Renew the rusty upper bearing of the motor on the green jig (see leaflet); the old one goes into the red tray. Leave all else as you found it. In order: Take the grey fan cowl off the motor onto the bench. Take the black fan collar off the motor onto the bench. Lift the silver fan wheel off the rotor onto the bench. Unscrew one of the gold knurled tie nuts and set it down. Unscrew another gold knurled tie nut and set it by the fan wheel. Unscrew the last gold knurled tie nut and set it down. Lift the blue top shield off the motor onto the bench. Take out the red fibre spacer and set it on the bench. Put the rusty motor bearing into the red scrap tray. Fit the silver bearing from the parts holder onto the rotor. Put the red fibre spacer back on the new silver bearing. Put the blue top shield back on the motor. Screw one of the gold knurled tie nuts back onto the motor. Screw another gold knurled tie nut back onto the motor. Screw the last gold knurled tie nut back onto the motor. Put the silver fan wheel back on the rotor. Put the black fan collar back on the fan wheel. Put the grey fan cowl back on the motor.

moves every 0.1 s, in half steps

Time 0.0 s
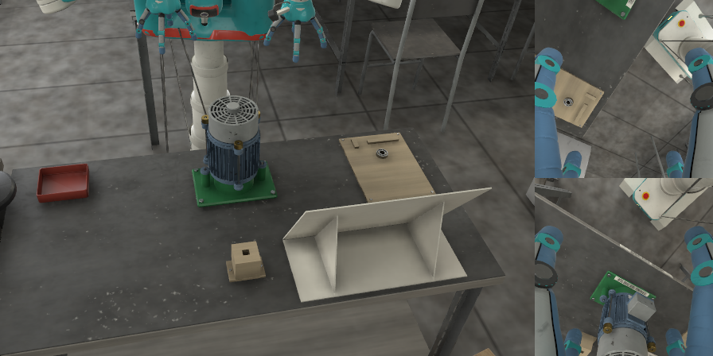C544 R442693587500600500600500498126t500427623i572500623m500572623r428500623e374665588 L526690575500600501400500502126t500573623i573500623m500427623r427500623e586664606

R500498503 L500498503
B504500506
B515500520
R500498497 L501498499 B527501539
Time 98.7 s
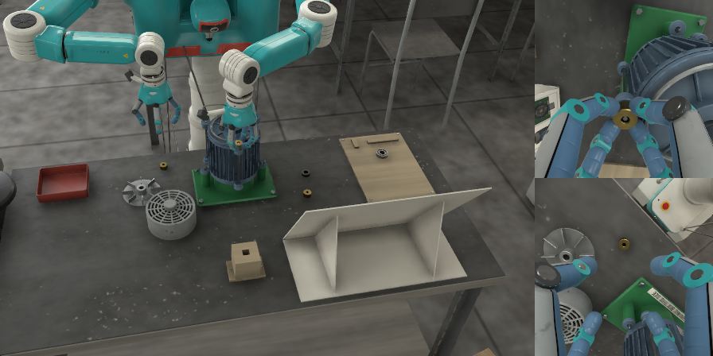C544 R437735553500600499599500514066t500460623i539500623m500540623r460500623e364677555 L492728518500600501405500532016t500516623i514500623m500487622r485500623e538675575

R493392493501528501500 L497494500499388499500i476502485r526502484
R484396487501530501500 L496494499499388499500i476502485r526502484
R466408472500532500500 L496494499497388500500i476502485r526502484
R450424456500534500500 L496494499499386501500i476502484r526502483
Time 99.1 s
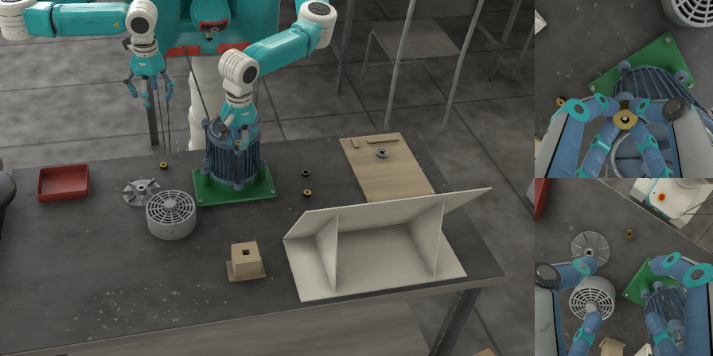C544 R433714550500600500600500491066t500460623i539500623m500540623r460500623e361665557 L492728519500600500412500452016t500516623i514500623m500486622r485500623e538676575

R436448442500534500500 L497494497500386500500i476502484r525502483
R432470438500530500500 L497494497500388500500i476502485r526502484
R439486448500522500500 L497494497499388499500i476502485m500524485r526502484
R456494462500514500500 L497494497499388499500i476502484r526502483e496510501
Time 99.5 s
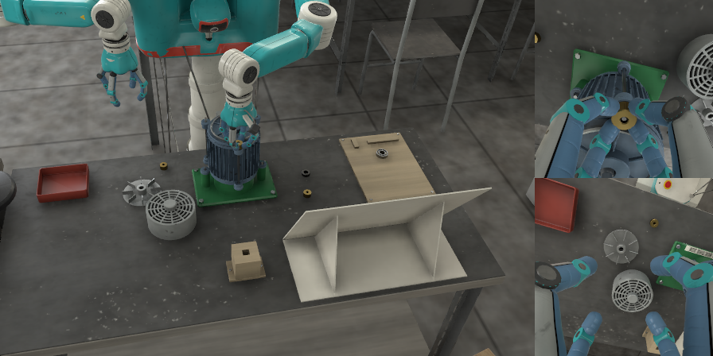C544 R420706538500600500595500469066t500460623i539500623m500540623r460500623e352661562 L492728519500600501477501403016t500515622i515500623m500486623r485500623e538676575

R477498480500508500500 L497494497500388500500i476502484r526502484
L500494497499388501500i475502484r525502484
L500494497499386499500i475502484r525502484
L500494497499386499500i475502484r525502484
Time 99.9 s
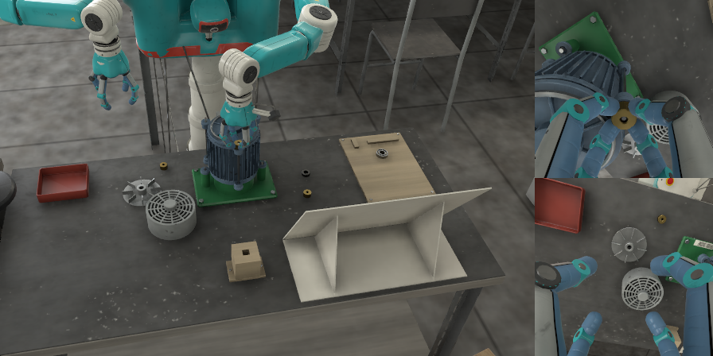C544 R417706535500600500594500466066t500460623i539500623m500540623r460500623e351661563 L492728519500600500557500418016t500515622i515500623m500486623r486500623e537678575

L500494497500388500500i475502484r525502484
R500498500 L500494497500388500500i475502484r525502484
L500494497500388500500i475502484r525502484
L500492497500394500500t500487494i480501489m500519489r519501489
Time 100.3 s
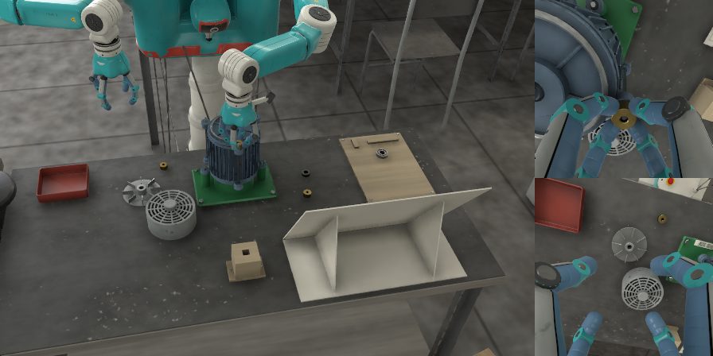C544 R417706535500600500594500466066t500460623i539500623m500540623r460500623e351661563 L492728519500600500599500486016t500515623i515500623m500486623r486500623e537679575

L501492499500434500500t500495498i493500497m500507497r507500497
L501492499499484499500t500501500i501500500m500499500r499500500
L500492500499544499500t500501499i502500500m500497500r498500500
L500492500500590500500t500502499i503500499m500497499r497500499
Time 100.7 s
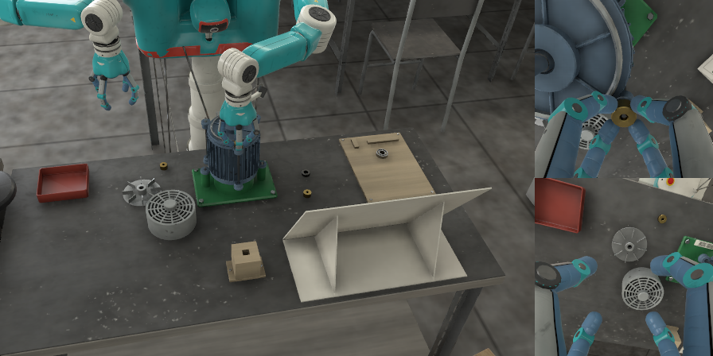C544 R417706535500600500594500466066t500460623i539500623m500540623r460500623e351661563 L492727518500600500600500502020t500518623i518500624m500484623r484500623e537679575

L501492501500608500500t500503499i503500499m500496500r496500500
L501494501499612501500t500504500i504500499m500495500r494500500
L500496503499612501500
L500498503499612499500i502500500m500497500
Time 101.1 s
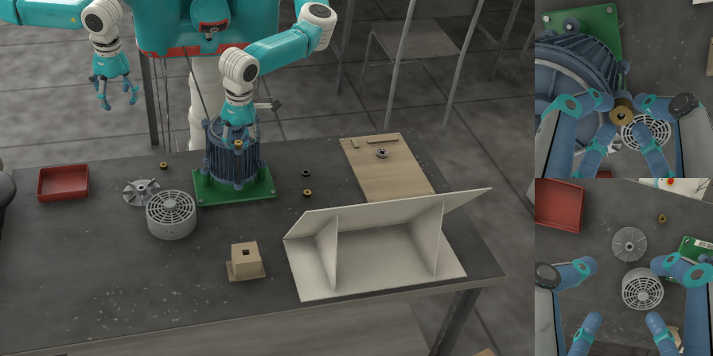C544 R417706535500600500594500466066t500460623i539500623m500540623r460500623e351661563 L492726518500600500570500428028t500522623i522500623m500480623r480500623e538677575

L500498503499612499500
L499496501500612500500e499504501
L500498503500612500500
L500498503500612500500
